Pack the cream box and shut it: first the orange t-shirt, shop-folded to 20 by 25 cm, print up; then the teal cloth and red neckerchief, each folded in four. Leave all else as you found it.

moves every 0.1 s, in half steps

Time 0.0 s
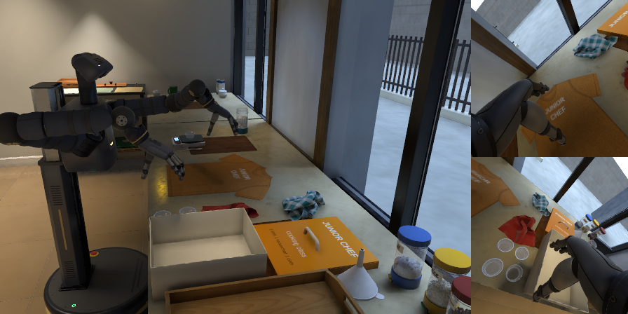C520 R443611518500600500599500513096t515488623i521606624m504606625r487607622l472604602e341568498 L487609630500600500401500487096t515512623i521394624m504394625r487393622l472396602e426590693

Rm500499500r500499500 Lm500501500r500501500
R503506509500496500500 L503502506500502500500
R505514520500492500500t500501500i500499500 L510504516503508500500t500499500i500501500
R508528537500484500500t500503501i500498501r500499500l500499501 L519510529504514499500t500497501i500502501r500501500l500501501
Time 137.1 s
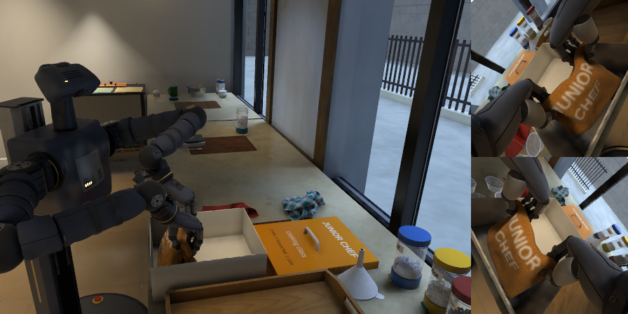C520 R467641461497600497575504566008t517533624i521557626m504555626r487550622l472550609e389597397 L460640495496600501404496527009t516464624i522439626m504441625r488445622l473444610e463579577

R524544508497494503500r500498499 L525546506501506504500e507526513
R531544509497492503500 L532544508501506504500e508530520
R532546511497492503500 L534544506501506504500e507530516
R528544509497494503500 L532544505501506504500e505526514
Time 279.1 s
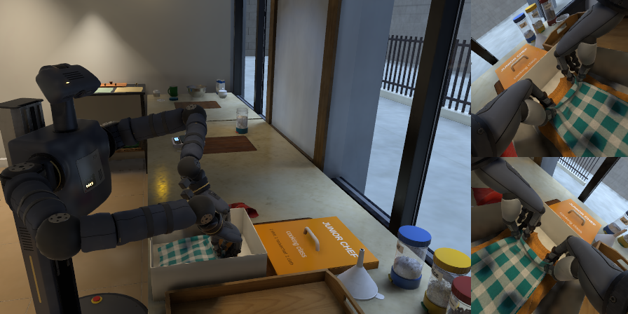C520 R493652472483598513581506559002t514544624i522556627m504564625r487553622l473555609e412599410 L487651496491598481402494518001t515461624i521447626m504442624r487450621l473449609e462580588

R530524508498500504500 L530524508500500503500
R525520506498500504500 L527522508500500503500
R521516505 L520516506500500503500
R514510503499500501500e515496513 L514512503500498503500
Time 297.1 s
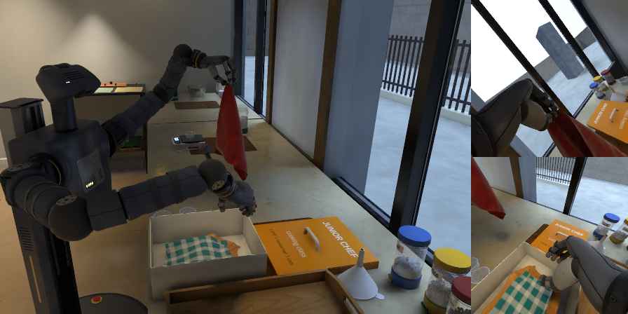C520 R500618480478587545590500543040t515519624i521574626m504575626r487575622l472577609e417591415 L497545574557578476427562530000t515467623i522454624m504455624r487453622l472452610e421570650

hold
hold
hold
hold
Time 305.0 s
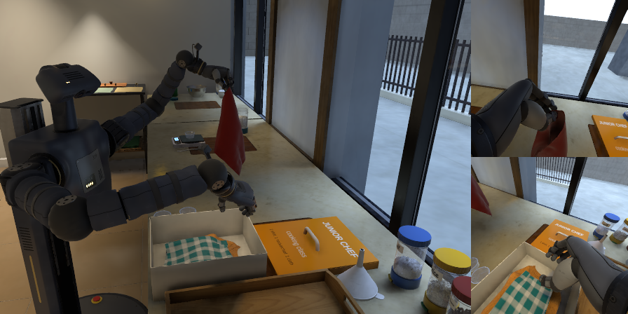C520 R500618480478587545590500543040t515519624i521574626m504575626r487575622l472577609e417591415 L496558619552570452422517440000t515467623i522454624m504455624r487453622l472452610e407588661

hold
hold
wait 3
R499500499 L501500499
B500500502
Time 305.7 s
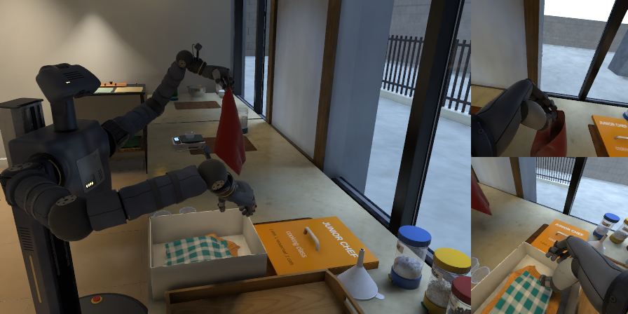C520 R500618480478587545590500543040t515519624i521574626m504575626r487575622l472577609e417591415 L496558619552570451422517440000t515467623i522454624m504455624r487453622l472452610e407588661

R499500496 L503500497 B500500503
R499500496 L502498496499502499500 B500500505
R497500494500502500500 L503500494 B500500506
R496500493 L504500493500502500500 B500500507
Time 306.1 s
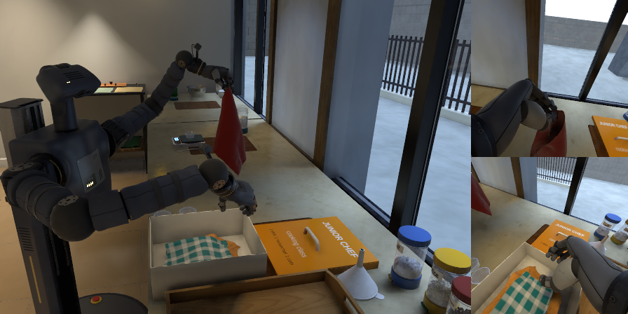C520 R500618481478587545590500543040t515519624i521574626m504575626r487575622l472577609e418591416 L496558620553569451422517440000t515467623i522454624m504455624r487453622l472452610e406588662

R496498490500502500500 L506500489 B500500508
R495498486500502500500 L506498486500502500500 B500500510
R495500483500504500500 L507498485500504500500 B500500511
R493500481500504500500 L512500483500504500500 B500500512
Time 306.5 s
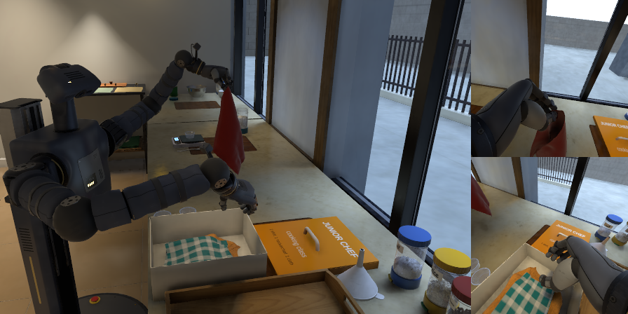C520 R501618483478587545590500544040t515519624i521574626m504575626r487575622l472577609e420591415 L495558621553570452422517439000t515467623i522454624m504455624r487453622l472452610e404587663

R492500480500504500500 L515500481500504500500 B500500513
R491500476500504500500 L515500478500504500500 B500500514
R491500473500504500500 L515500475500504500500 B500500515
R489500471500506500500 L516500474500506500500e509484495 B500500516
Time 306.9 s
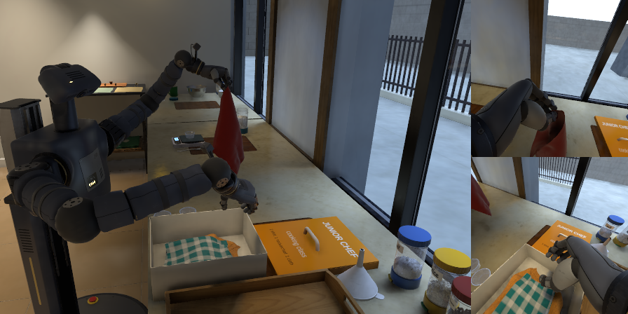C520 R501618483477587545589500545040t515519624i521574626m504575626r487575622l472577609e421592415 L494558622554570453423517439000t515467623i522454624m504455624r487453622l472452610e401585664

R488500470500506500500 L516498471500506500500e509484495 B500500517
R488500467500506500500 L518498469499506499500e513486493 B500500518
R488500464500506500500 L519500468500506500500e514484492 B500500520
R488500464500506500500 L522500465500508500500 B500500520
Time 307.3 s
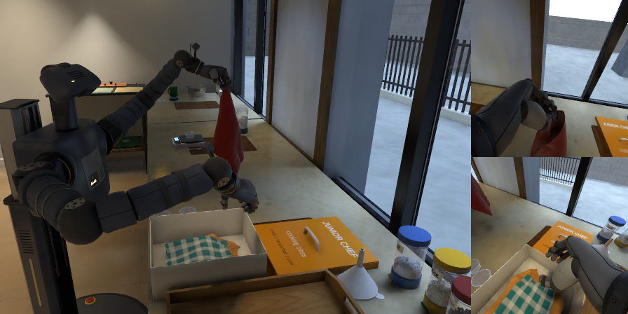C520 R502618485477587544589500546040t515519624i521574626m504575626r487575622l472577609e422592414 L493558624554570453423517438000t515467623i522454624m504455624r487453622l472452610e396581665

R487500463500508500500 L524498464500508500500 B500500521
R484498460500508500500 L525500462500508500500 B500500521
R484498457500508500500e467492474 L524500461499508499500 B500500522
R485500456499508501500e468494475 L525500460499508499500 B500500523
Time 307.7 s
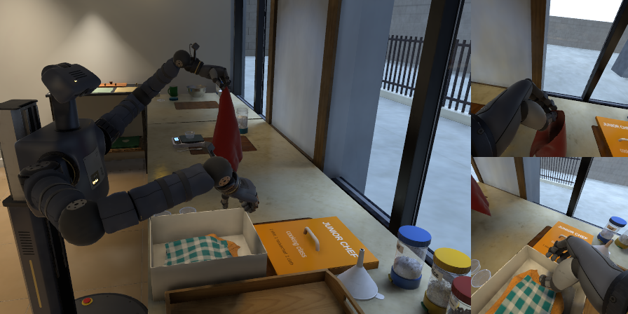C520 R502618485477587544589500546040t515519624i521574626m504575626r487575622l472577609e424592413 L493558624554569453424517438000t515467623i522454624m504455624r487453622l472452610e392578665

R485500456500508500500 L526500458500508500500 B500500524
R483500456500508500500 L528500457500508500500 B500500524
R483500453500510500500 L529498455500508500500 B500500524
R483500450500510500500 L531498454500510500500 B500500524
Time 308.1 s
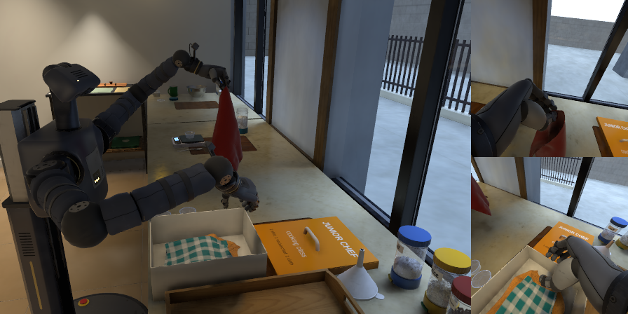C520 R502618486477587544589500546040t515519624i521574626m504575626r487575622l472577609e425593412 L493558625554570453424517437000t515467623i522454624m504455624r487453622l472452610e388574665

R483500450500508500500 L531500454500510500500 B500500525
R483500450499508501500 L529500453500510500500 B500500525
R483500450499510501500 L529500453500510500500e526480484 B500500526
R483500450500510500500 L529498453500510497500 B500500525
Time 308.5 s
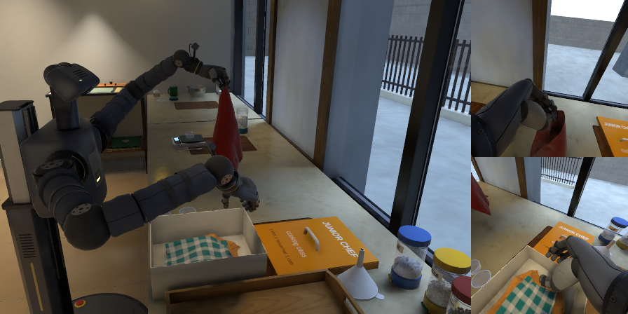C520 R502618487477587544589500547040t515519624i521574626m504575626r487575622l472577609e426594412 L492558625554570453424517437000t515467623i522454624m504455624r487453622l472452610e385570664

R481500449500510500500 L531498454500508497500 B500500525
R481500449500510500500 L531500451500510500500 B500500525
R484500449500510500500 L532500450500510500500 B500500526
R484500449500508500500 L532500453500510500500 B500500525
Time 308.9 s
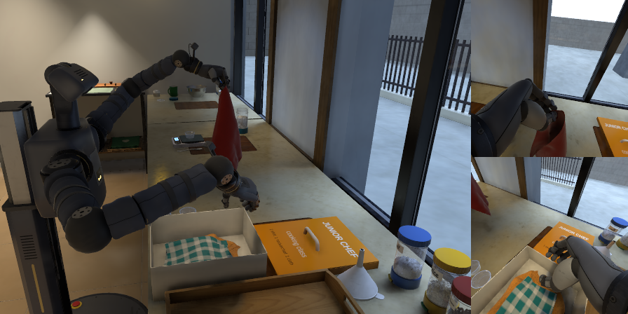C520 R502618487477587544589500546040t515519624i521574626m504575626r487575622l472577609e427595411 L492558626555570454424518437000t515467623i522454624m504455624r487453622l472452610e382567663

R481498449500508500500 L531500454500510500500 B500500525
R481498449500510500500 L531500451500510500500e532484481 B500500524
R481500449500510500500 L531498451499510499500e532484481 B500500524
R483500450500510500500 L531498454499508499500e532488481 B500500523
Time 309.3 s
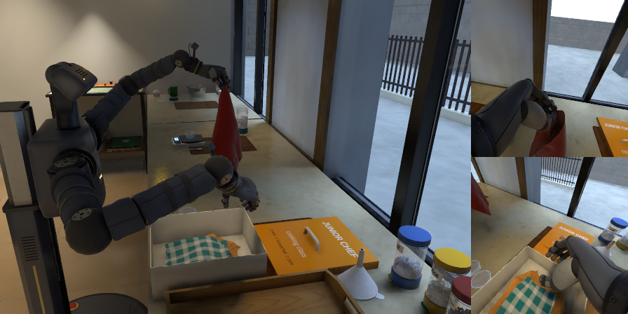C520 R502618487477587544588499547040t515519624i521574626m504575626r487575622l472577609e427596411 L492558625555569453424517437000t515467623i522454624m504455624r487453622l472452610e380564661

R484500452499510501500 L529502455500508500500e532490481 B500500523
R484500452499508501500 L529502455500510500500 B500500522
R484500454500508500500 L528500457500510500500 B500500522
R483500456500508500500 L526498458500508500500 B500500521
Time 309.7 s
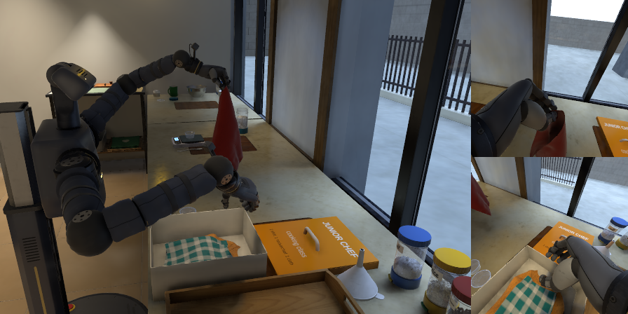C520 R502618487477587544589500546040t515519624i521574626m504575626r487575622l472577609e427598412 L493558625554570453424517437000t515467623i522454624m504455624r487453622l472452610e379563659

R484500457500508500500 L526498458500508500500 B500500520
R485500456501508501500 L526500458500508500500 B500500519
R487500457501508501500 L526500461500508500500 B500500519
R487500460500508500500 L524500464499508499500e524492485 B500500518
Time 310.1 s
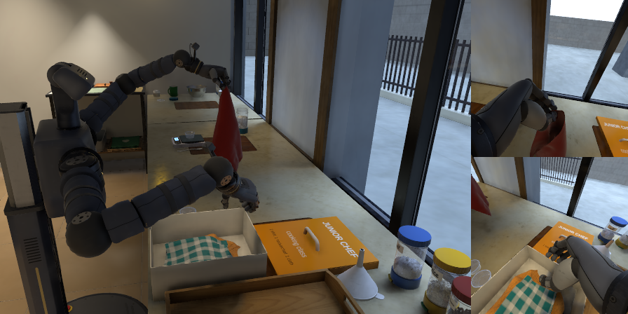C520 R502618486477587544589500546040t515519624i521574626m504575626r487575622l472577609e426599412 L493558625554570453424517437000t515467623i522454624m504455624r487453622l472452610e378562657

R485500464500508500500 L522500465499508499500 B500500516
R485498464500506500500 L521498467500506500500 B500500515
R488500464500506500500 L522500468500506500500 B500500514
R489500469500506500500 L521500469501506499500 B500500514
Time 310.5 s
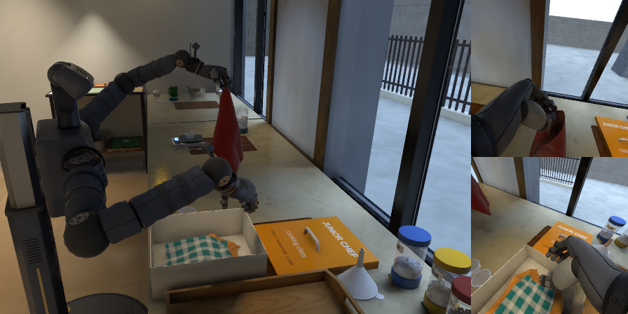C520 R502618485478587545589500545040t515519624i521574626m504575626r487575622l472577609e425599413 L494558624554570453423517438000t515467623i522454624m504455624r487453622l472452610e378561655

R489500471499506501500e479508492 L516500474500506500500 B500500512
R491498473499504501500e482510495 L515498475500506500500 B500500511
R492498474500504500500e480508494 L515500478500504500500 B500500510
R492500477500504500500e480508494 L515500478500504500500 B500500509
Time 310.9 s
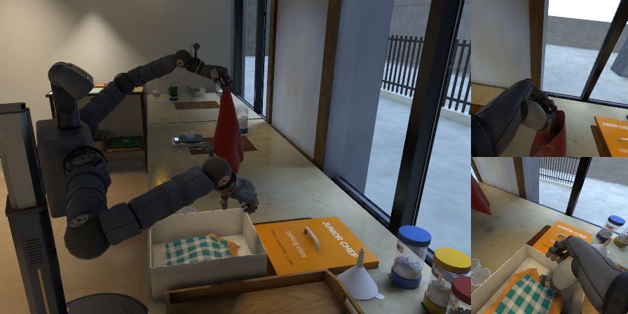C520 R501618484477587544589500545040t515519624i521574626m504575626r487575622l472577609e425601414 L494558623554570453423517438000t515467623i522454624m504455624r487453622l472452610e378560653

R492500480500504500500 L512500480500504500500 B500500507
R493500481500504500500 L510500482 B500500505
R495500486500504500500 L509500486500502500500 B500500504
R496500487 L507500490500502500500 B500500504
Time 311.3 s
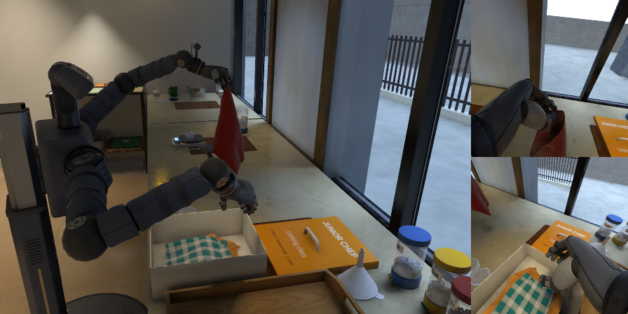C520 R501618483478587545590500544040t515519624i521574626m504575626r487575622l472577609e424602414 L495558621553570452423517439000t515467623i522454624m504455624r487453622l472452610e378560652

R496500490 L506498492
R496500493 L504498493500502500500
R497500494500502500500 L503500492
R497500494 L503500494500502500500
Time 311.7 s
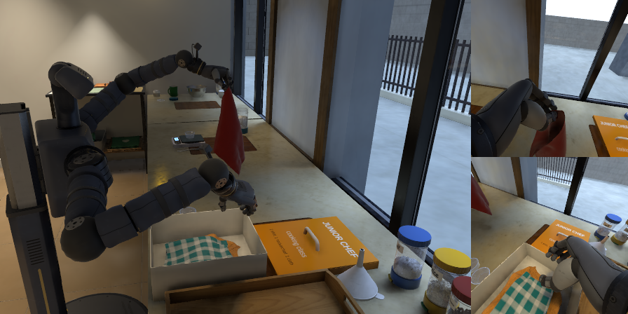C520 R500618481478587545590500543040t515519624i521574626m504575626r487575622l472577609e423602413 L496558620553570452422517440000t515467623i522454624m504455624r487453622l472452610e379560651

hold
R500498500
L499500501
hold
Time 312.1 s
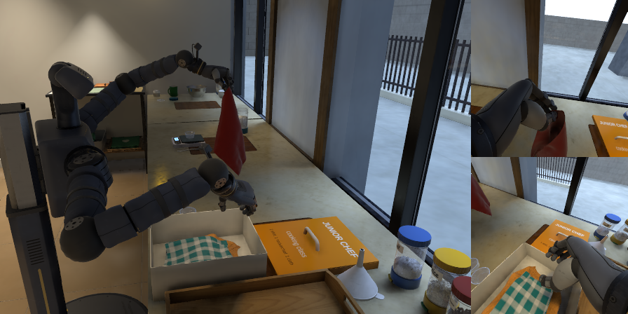C520 R500618481478587545590500543040t515519624i521574626m504575626r487575622l472577609e422602413 L496558620553570451422517440000t515467623i522454624m504455624r487453622l472452610e380560651

hold
hold
hold
hold
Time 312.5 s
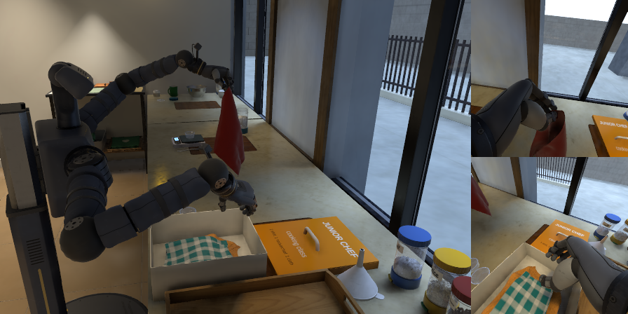C520 R500618481478587545590500543040t515519624i521574626m504575626r487575622l472577609e422602413 L496558620553570452422517440000t515467623i522454624m504455624r487453622l472452610e380560651

hold
hold
hold
hold
